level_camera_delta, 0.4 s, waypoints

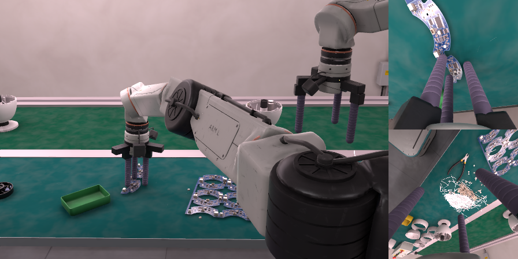R 303 367 885, 0 100 0, -100 0 3, 116. L -179 599 1065, -8 100 -3, 97 7 -25, 41. Camera 616, 0 38 92, 100 1 0

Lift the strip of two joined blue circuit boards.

R500500500500500500500 L500503501500499500486
